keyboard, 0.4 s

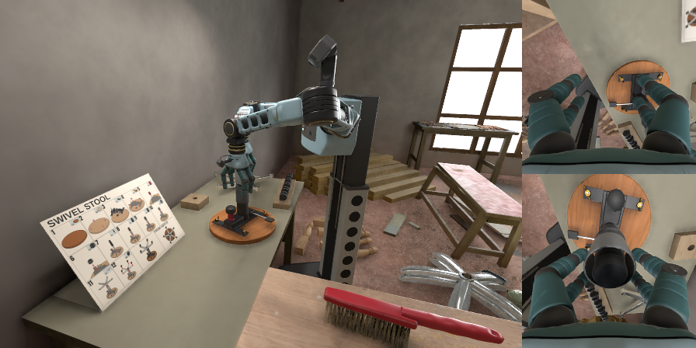R -76 379 1110, 1 100 3, -91 0 41, 56, tips 19 -35 131, 19 38 131, -19 37 131, -19 -35 131. L -79 366 873, 0 100 0, -77 0 63, 75, tips 19 46 131, 19 -45 131, -19 -46 132, -19 45 131. Base. Camera 670, 1 34 94, 100 -2 0

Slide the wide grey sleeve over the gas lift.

R> d1 f17 s1 x15
